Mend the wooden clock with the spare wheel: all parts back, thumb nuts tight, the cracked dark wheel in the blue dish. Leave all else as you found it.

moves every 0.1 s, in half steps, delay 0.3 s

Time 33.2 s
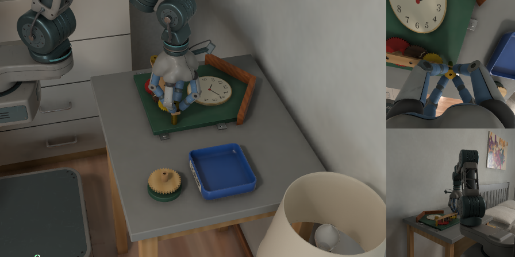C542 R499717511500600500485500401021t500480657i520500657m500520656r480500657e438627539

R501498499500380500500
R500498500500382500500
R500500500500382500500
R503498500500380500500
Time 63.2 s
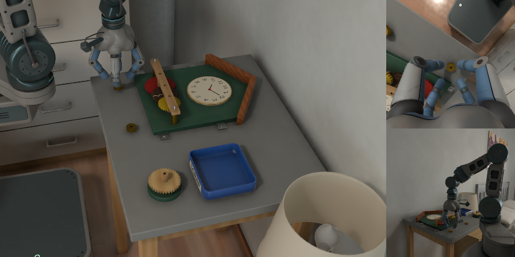C542 R459723550500600500497500600047t500467657i533500657m500533657r467500657e406622519

R593484460500532500500
R598498457500530500500
R600504458500528500500
R579522467499528499500
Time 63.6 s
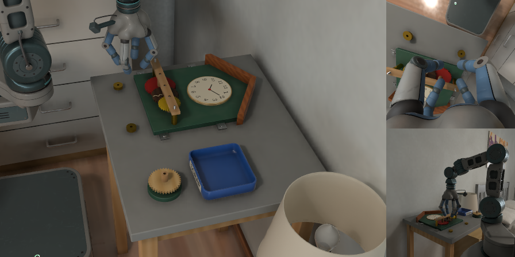C542 R471711545500600500520500598048t500466657i534500657m500533657r467500657e407622518

R551546479499526499500
R524552492500520497500
R508544497500514497500t500503500i496500500m500497500r503500500
R500526500t500505500i495500500m500496500r504500500
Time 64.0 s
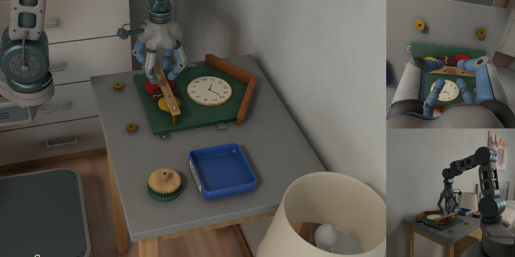C542 R489714537499600500540500592048t500466657i534500657m500533657r467500657e422624522

R500512500i495500500m500496500
Rt500505500i495500500m500496500r504500500
Rt500505500i495500500m500496500r504500500
Rt500505500i495500500m500496500r504500500
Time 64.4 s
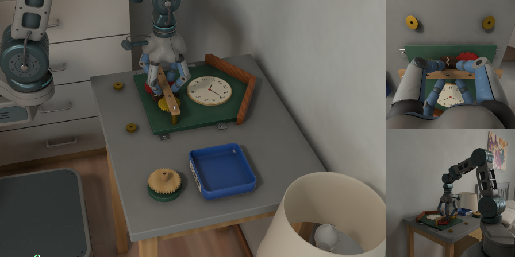C542 R491722536500600500548500588042t500470657i530500657m500530657r469500657e428625523

Rt500501500i498500500m500499500r501500500
Rt500505498i492500497m500492497r508500497
Rt500509495i485500493m500485493r515500493
Rt500512494i482500491m500481491r518500492
Rt500510495
hold
R500494500m500484493
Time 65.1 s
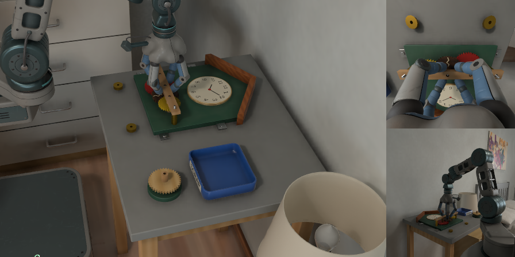C542 R491722536500600500547500588033t500475657i525500657m500527657r473500657e428625523

R500480500
R500468500
R497462500
R487468496
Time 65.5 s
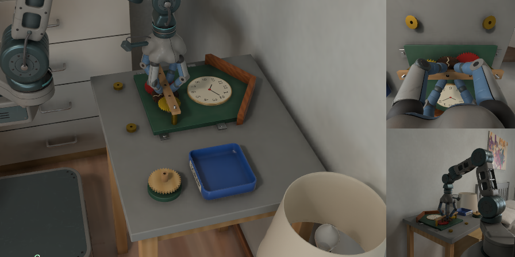C542 R491722536500600500547500588031t500476656i524500657m500526657r474500656e428625523

R470480492
R450490484
R427494479
R411504476
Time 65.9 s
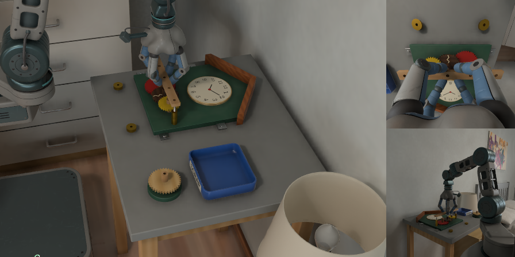C542 R490715536500600500547500588031t500476656i524500657m500526657r474500656e424624523

R408522473
R421546477
R454568488
R483574495
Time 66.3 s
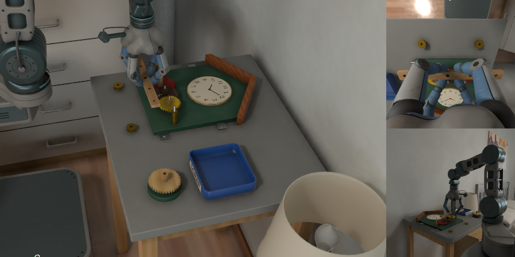C542 R476714532501600500548500588031t500476656i524500657m500526657r474500656e410622518

R496562499
R499540499e528502496
R500520500e517502491
R500508500t500505498i490501496m499490496r510501496e508502494
